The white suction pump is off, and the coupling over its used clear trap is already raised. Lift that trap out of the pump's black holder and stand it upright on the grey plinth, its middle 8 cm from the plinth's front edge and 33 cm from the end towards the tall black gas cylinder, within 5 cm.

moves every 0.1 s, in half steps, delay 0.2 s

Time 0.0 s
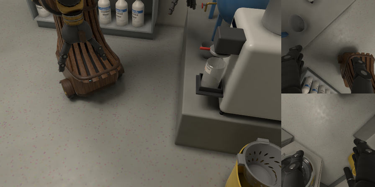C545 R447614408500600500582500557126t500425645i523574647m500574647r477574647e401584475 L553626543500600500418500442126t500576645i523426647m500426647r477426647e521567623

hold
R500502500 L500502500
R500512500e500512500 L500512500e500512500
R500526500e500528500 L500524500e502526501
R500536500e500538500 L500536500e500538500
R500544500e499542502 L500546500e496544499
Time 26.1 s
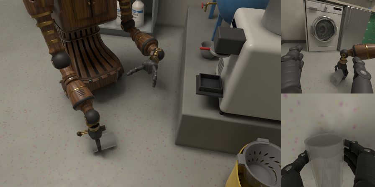C545 R439777428500600500464500593081t500445645i523544647m500544647r477544647e395676488 L501689473458500409409500542126t500576645i523426647m500426647r477426646e478680596

R501450498i500478497
R500444500
R500448500
R500458500
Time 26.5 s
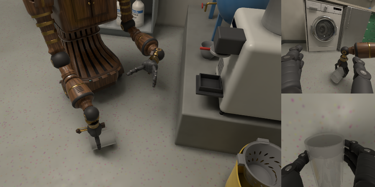C545 R439767428500600500464500593080t500445645i523543647m500544647r477544647e392677492 L501689473458500409409500542126t500576645i523426647m500426647r477426646e478680596

R500476500
hold
hold
hold
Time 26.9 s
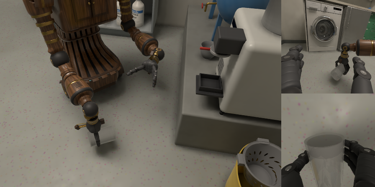C545 R439762428500600500464500593080t500445645i523543647m500544647r477544647e391678494 L501689473458500409409500542126t500576645i523426647m500426647r477426646e478680596

R507486501501500493500 L502488501
R512472504503502487500 L503474500500502500500
R519456508503504480500 L503466500
R525444510505504474500 L503464500500504500500
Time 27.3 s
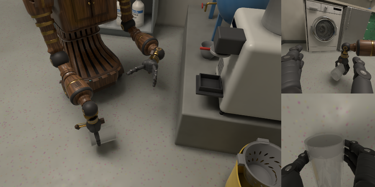C545 R440759429505600501464501593080t500445645i523543647m500544647r477544647e389678495 L501687473457500410410500543126t500576645i523426647m500426647r477426646e478680596

R528434512506506469500 L504464501
R533430513507506465500 L506462499500502500500
R534428514506506464500 L504462498500504500500
R534426514507508465500 L504462498
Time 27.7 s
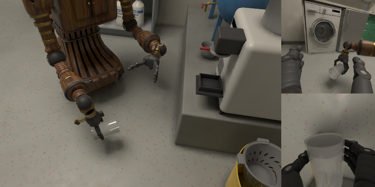C545 R447745431527596505469504595080t500446645i523543647m500544647r477544647e383680499 L502679473455500411411500545126t500576645i523426647m500426647r477426646e482679597

R534426514509506463500 L506460499499502502500
R534428514507506462500 L504462501499504502500
R536430513506506464500 L503462500
R534430514507506465500 L504462498498502499500
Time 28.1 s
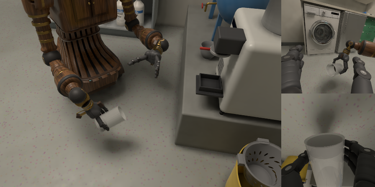C545 R456729435552585507476507597080t500446645i523543647m500544647r477544647e376681501 L503670472453500412412500547126t500576645i523426647m500426647r477426646e486679596

R534428514509506463500 L504462498498504499500
R534428514507506462500 L504462498500504500500
R536428513506506464500 L504462501
R536430513506508464500 L504462501500502500500
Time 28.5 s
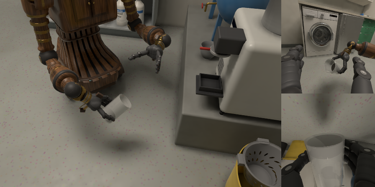C545 R464713438574567508482507598080t500446645i523543647m500544647r477544647e371681503 L504662472451500413413500549126t500576645i523426647m500426647r477426646e490678595

R536430516507508465500 L504466498500504500500
R536430516507506465500 L503474500
R534430514506506464500 L502486501
R536430516506506464500 L500494500
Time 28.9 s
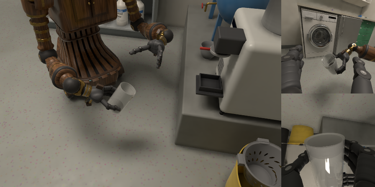C545 R473697441589545507490506599080t500446645i523543647m500544647r477544647e371681507 L505655472449500414414500551126t500576645i523426647m500426647r477426646e495677595

R536430516506506464500
R537430514506506464500
R534434514506506467500
R530442514505506471500
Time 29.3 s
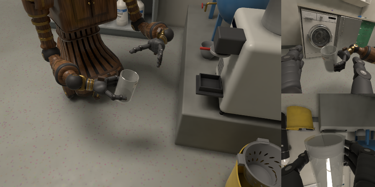C545 R482679445599515503497503600080t500446645i523543647m500544647r477544647e375681512 L505654472449500414414500551126t500576645i523426647m500426647r477426646e495677595

R523456510503504477500
R515470507502502484500
R508486503
hold
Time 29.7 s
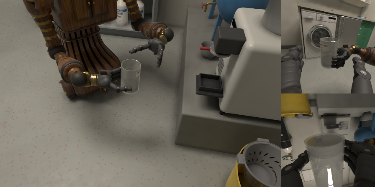C545 R486671447600501500500500600080t500446645i523543647m500544647r477544647e381681517 L505654472449500414414500551126t500576645i523426647m500426647r477426646e495677595

R500498500501500498500
hold
hold
L492498488
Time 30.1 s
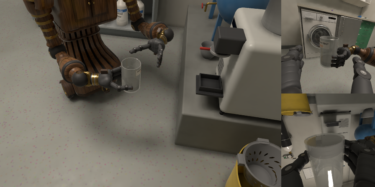C545 R487670447600500500500499600080t500446645i523543647m500544647r477544647e381681517 L505654472449500414414500551126t500576645i523426647m500426647r477426646e495677595

L484498472
L474498456
L465500444
L462500439
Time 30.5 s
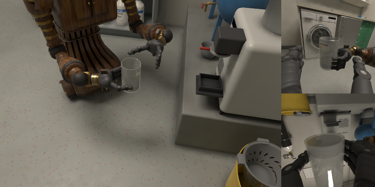C545 R487670447600500500500499600080t500446645i523543647m500544647r477544647e381681517 L502654466449500414414500551126t500576645i523426647m500426647r477426646e489679586

L463498440
L470498448
L474498456
L479500465
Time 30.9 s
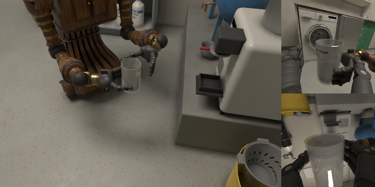C545 R487670447600500500500499600080t500446645i523543647m500544647r477544647e381681517 L494654453449500414414500551126t500576645i523426647m500426647r477426646e476681570

L484498475
L492498488
hold
hold
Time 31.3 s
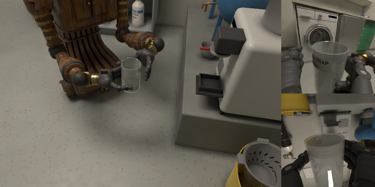C545 R487670447600500500500499600080t500446645i523543647m500544647r477544647e381681517 L490654447449500414414500551126t500576645i523426647m500426647r477426646e471680563

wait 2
Lt500491500i500509500m500509500r500509500
Lt500488500i500512500m500512500r500512500
Lt500489500i500511500m500511500r500512500
Lt500491499i500511499m500511499r500511499
Lt500493500i500511500m500511500r500511500
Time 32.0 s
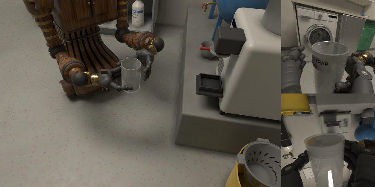C545 R487670447600500500500499600080t500446645i523543647m500544647r477544647e381681517 L490654447449500414414500551113t500567646i523436647m500436647r477436647e471680563

Lt500494499i500512500m500512500r500512500
Lt500494499i500512500m500512500r500513500
Lt500493499i500511500m500512500r500512500
Lt500492500i500505500m500505500r500505500
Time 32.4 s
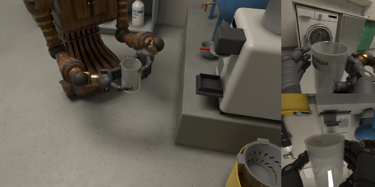C545 R487670447600500500500499600080t500446645i523543647m500544647r477544647e381681517 L490654447449500414414500551092t500559645i523449647m500449647r477449647e471680563

Lt500490500i500505500m500505500r500501500
Lt500496501i500503500m500503500r500503500
Lt500483500i500510499m500511499r500511499
Lt500470497i500517498m500518498r500518498
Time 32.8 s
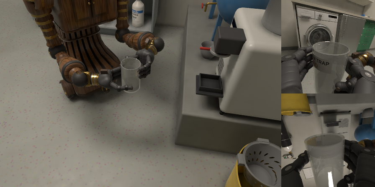C545 R487670447600500500500499600080t500446645i523543647m500544647r477544647e381681517 L490654447449500414414500551080t500554645i523455647m500456647r477455647e471680563

Lt500465496i500519498m500519498r500519498
Lt500462494i500523497m500523497r500523497
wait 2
Rt500520500i500489499m500489499r500488499
Rt500501500i500500501m500500501r500500501
Rt500499500i500501500m500501500r500501500
Rt500498500i500503500m500503500r500503500
Rt500497500i500503500m500503500r500503500
Rt500494500i500510500m500510500r500510500 L500498500
Rt500491500i500514500m500514500r500513500
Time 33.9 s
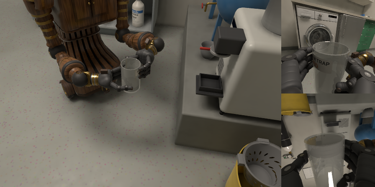C545 R487670447600500500500499600088t500442645i523547647m500547647r477548647e381681517 L490654447449500414414500551077t500553645i523458646m500458647r477458646e471680563

Rt500496500m500511499
Rt500499500i500506499
hold
Rt500501500m500501500
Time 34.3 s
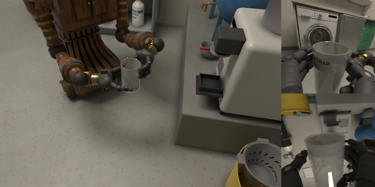C545 R487670447600500500500499600104t500438645i523560647m500560646r477559647e381681517 L490654447449500414414500551077t500553645i523458646m500458647r477458646e471680563

hold
R492500501
R476500501
R454500500
R433498501
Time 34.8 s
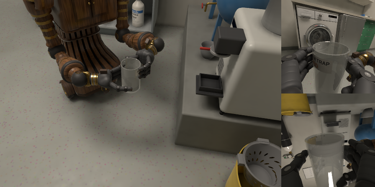C545 R484670447600500500500499600104t500438645i523560646m500560646r477560647e378681517 L490654447449500414414500551077t500553645i523458646m500458647r477458646e471680563

R420498501
R416498500
R426500500
R443500501
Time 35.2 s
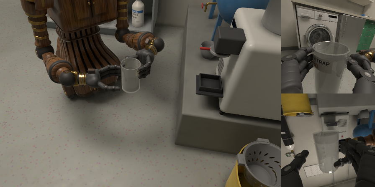C545 R468670447600500500500499600104t500438645i523560646m500560646r477560647e357680514 L490654447449500414414500551077t500553645i523458646m500458647r477458646e471680563

R466498501
R487498500
hold
hold
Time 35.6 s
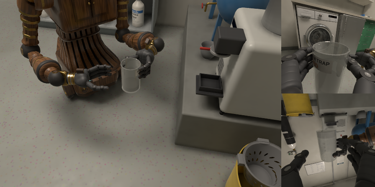C545 R459670447600500500500499600104t500438645i523560646m500560646r477560647e345677511 L490654447449500414414500551077t500553645i523458646m500458647r477458646e471680563

hold
L510502510500496500500
L522504520500490500500
L536508531500484500500
L550512540499478502500
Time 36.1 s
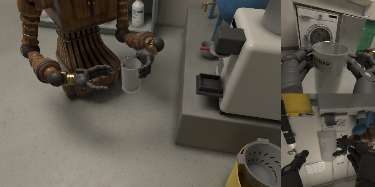C545 R459670447600500500500499600104t500438645i523560646m500560646r477560647e345677512 L492655449451500413413500549077t500553645i523458646m500458647r477458646e472680567

L557516547499474502500
L562516551500472500500
L563516552500472500500
L562516551500472500500
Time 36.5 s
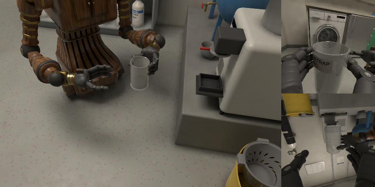C545 R459670447600500500500499600104t500438645i523560646m500560646r477560647e345677512 L506658459469500405405500531077t500553645i523458646m500458647r477458646e478681584

L563516550498472499500
L563518550498472499500
L564518551499470502500
L563516552499470502500
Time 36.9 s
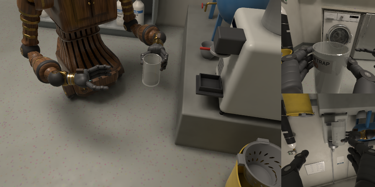C545 R459670447600500500500499600104t500438645i523560646m500560646r477560647e345677512 L520663471490500401401500510077t500553645i523458646m500458647r477458646e485677603

L562516551500470500500
L563518550500470500500
L564518548500472500500
L564518551500472500500
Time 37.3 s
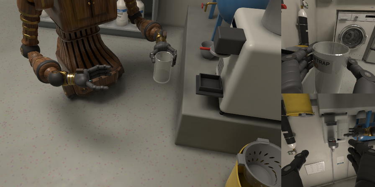C545 R459670447600500500500499600104t500438645i523560646m500560646r477560647e345677512 L534667482512500401401500488077t500553645i523458646m500458647r477458646e491671618

L564516551498470499500
L563516550498468499500
L559516544498466499500
L556516539500464500500
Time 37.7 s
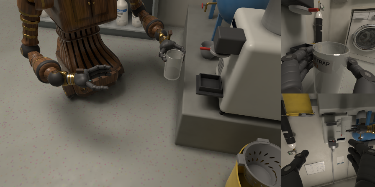C545 R459670447600500500500499600104t500438645i523560646m500560646r477560647e345677512 L549670493533500406406500467077t500553645i523458646m500458647r477458646e496664627

L558516536502464501500
L561516536502466501500
L559514532500466500500
L559512529498462499500
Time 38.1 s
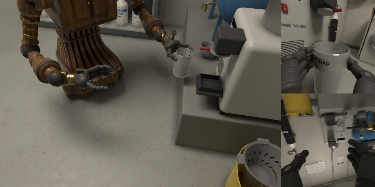C545 R459670447600500500500499600104t500438645i523560646m500560646r477560647e345677512 L561673501553501415415500447077t500553645i523458646m500458647r477458646e495664628

L554510525500462500500
L551508520500464500500
L546508516500462500500
L540508511500464500500
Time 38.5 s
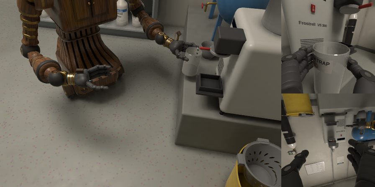C545 R459670447600500500500499600104t500438645i523560646m500560646r477560647e345677512 L574676507574500433433500426077t500553645i523458646m500458647r477458646e492669622

L529508508500468500500
L521508506498472499500
L518520506500484500500
L521530509
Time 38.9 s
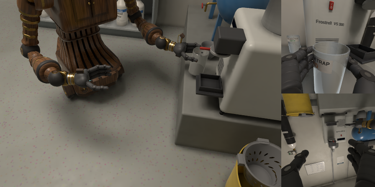C545 R459670447600500500500499600104t500438645i523560646m500560646r477560647e345677512 L582679510589500454454500411077t500553645i523458646m500458647r477458646e486675610

L516532505
L507528501
L500524500
L499518502
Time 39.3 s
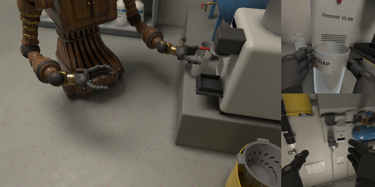C545 R459670447600500500500499600104t500438645i523560646m500560646r477560647e345677512 L586686512591500458458500409077t500553645i523458646m500458647r477458646e487675608

L500510500
hold
L499510502
hold
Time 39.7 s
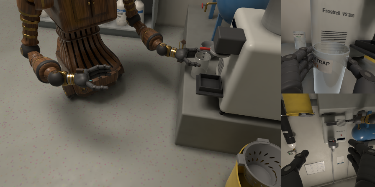C545 R459670447600500500500500600104t500438645i523560646m500560646r477560647e345677512 L586687512591499458458500409077t500553645i523458646m500458647r477458646e487676607

Lt500471497i500516498m500516498r500517498
Lt500490500i500506500m500506500r500506500
Lt500501500i500499500m500499500r500499500
Lt500502500i500498500m500498500r500498500
Lt500503500i500497500m500497500r500497500
Lt500503500i500496500m500496500r500496500
Lt500511500i500486500m500486500r500486500
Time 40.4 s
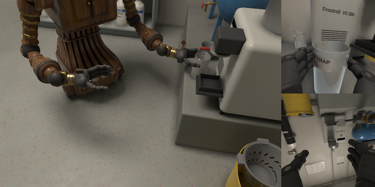C545 R459670447600500500500499600104t500438645i523560646m500560646r477560647e345677512 L586688512591500458458500409083t500556645i523455647m500455647r477456647e486676607

Lt500509500i500486500m500485500r500485500
Lt500504500i500489500m500489500r500489500
Lt500499500
hold
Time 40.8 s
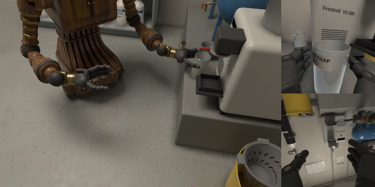C545 R459670447600500500500500600104t500438645i523560646m500560646r477560647e345677512 L586689512591500458458500409104t500563645i523441647m500441647r477441647e486676607

hold
L499498502
L487494507
L468490515
L446484526
L430480534
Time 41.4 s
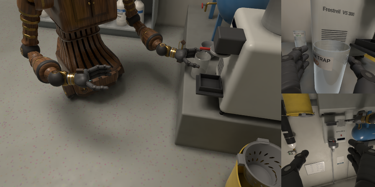C545 R459670447600500500500499600104t500438645i523560646m500560646r477560647e345677512 L582687513591501458458500409103t500562645i523441647m500441647r477441647e484675610

L421476535498500499500
L423476536
L438480530
L458488521
